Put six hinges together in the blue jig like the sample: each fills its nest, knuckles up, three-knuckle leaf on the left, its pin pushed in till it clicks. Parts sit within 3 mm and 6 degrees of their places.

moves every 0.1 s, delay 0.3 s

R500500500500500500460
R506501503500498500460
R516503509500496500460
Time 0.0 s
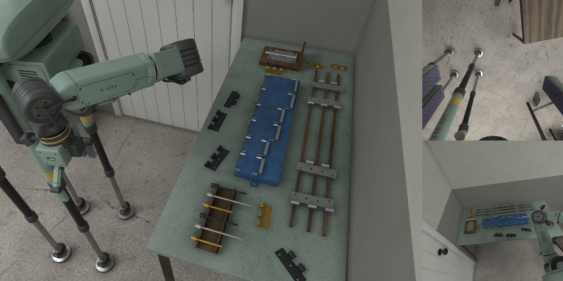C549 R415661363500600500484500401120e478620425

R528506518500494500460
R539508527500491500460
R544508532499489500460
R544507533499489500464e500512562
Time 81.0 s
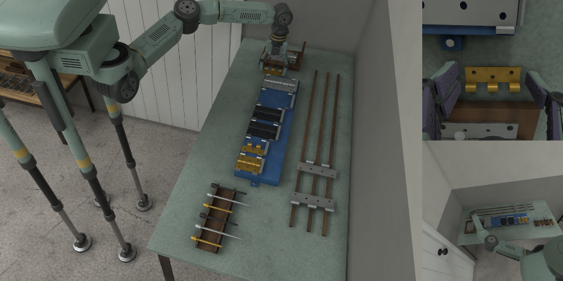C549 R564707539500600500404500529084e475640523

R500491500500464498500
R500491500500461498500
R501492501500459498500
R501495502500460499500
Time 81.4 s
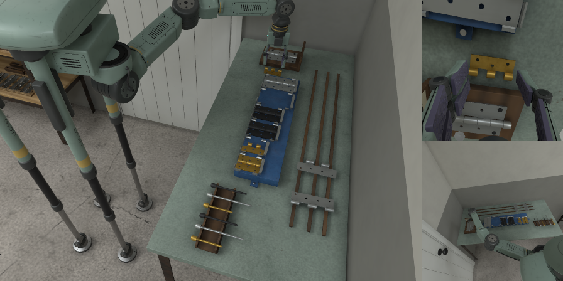C549 R564700539501600500400501508058e474636523

R500500502501460499500
R500505502502460499500
R500509501502460498500
R501510500501462498500
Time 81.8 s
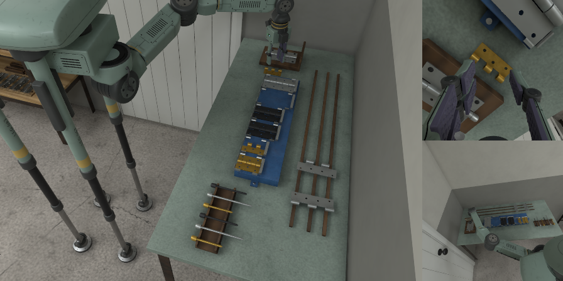C549 R564697539503600502412503453045e474633522

R500508500501468499500
R500505500501477500500
R500502499500489500500
R500500500500497500500
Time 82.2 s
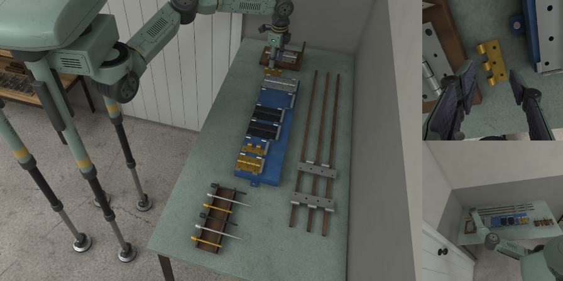C549 R564700540503600506457507410045e474631521

hold
hold
R500510501
R500519502
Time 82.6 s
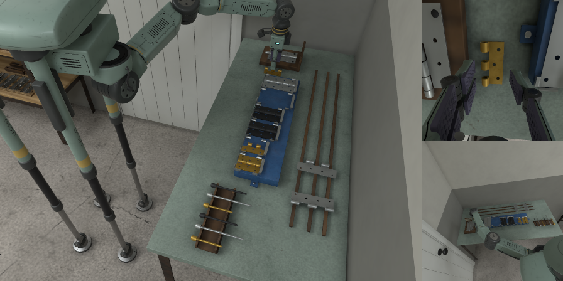C549 R564701540502600507471507404045e474631520

R500523501
R501519500
R500513500
R500508500500500500484
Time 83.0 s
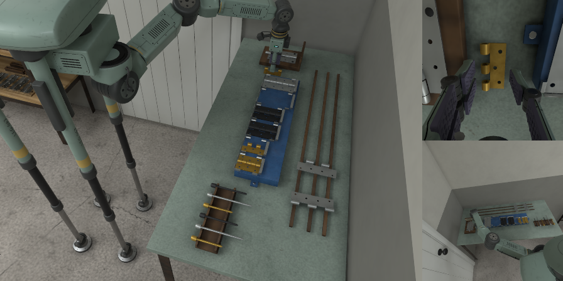C549 R564707540502600507471507405045e475634521

R500504500
R500502500
hold
hold
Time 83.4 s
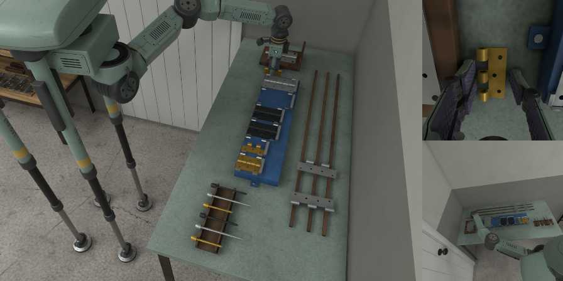C549 R564711540502600507471507405042e475636522

hold
hold
R500495500
R500489500500500500490
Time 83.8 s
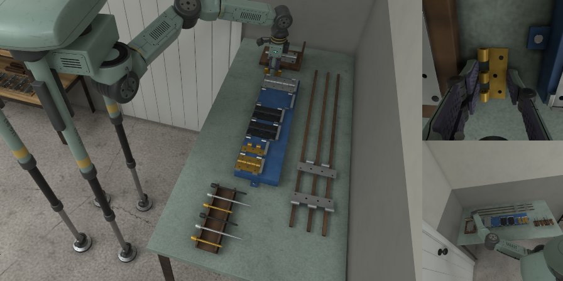C549 R565711540502600507471507405036e475636522

R500481500
R499477498500503500500
R496473486500517500500
R492472470500532500500
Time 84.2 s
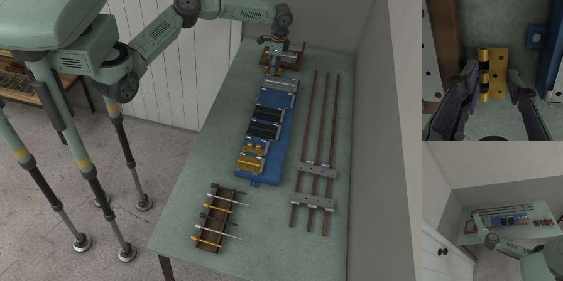C549 R565708540502600507471507405036e475635521

R488479455500542500500e479488510
R486491447499545501500e480507516
R485498442499546501500e484511515
R485499442499546501500
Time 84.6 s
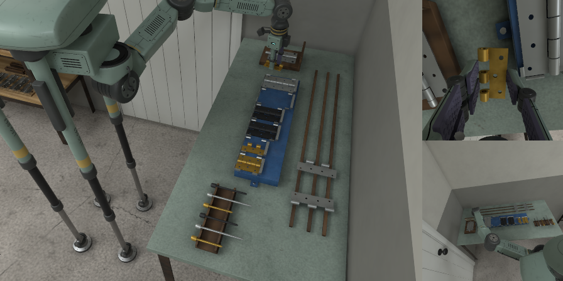C549 R561696529505600506437508423036e468627523

R484499442499545500500
R484501442499546500500
R485501442500546501500
R485500441500546501500
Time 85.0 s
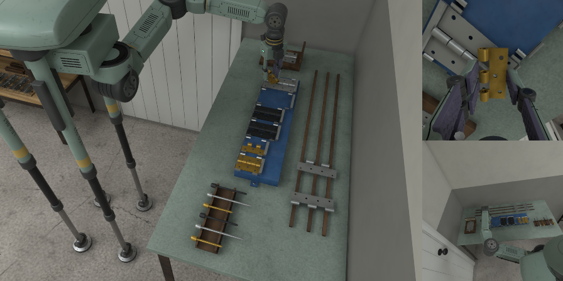C549 R556695508507600503404507472036e464629527

R484500441499546501500
R483500440499547501500
R484500442499546500500
R484501441499546500500
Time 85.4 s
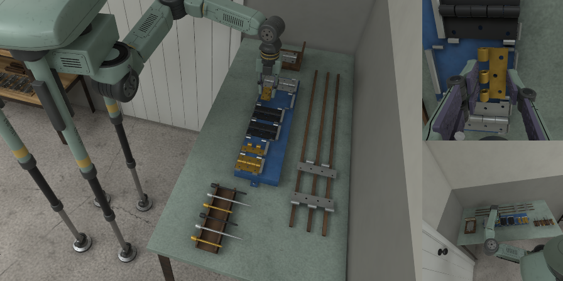C549 R549696483507600498408507538036e464629527

R484500442499545501500
R484500441500546501500
R485501442500545500500
R485504445500544500500e529513478
